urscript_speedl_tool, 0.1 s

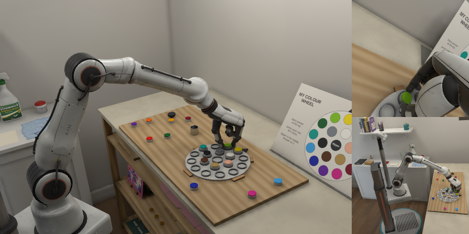R 158 758 1279, 0 100 0, 97 0 25, 15, tips 21 40 177, 23 89 178, 9 64 89, -15 61 79, -31 59 72. Base. Camera 805, -3 44 90, 100 7 0

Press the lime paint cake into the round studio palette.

speedl(in_tool([0.000, 0.000, -0.032, 0.00, 0.00, 0.00]), a=5)
rq_move(223)
set_thumb([-0.001, -0.014, 0.000])
set_index([0.000, 0.000, 0.000])
set_middle([0.000, 0.000, 0.000])
set_ring([0.000, 0.000, 0.000])
set_little([0.000, 0.000, 0.000])
set_base([0.000, 0.000, 0.00])
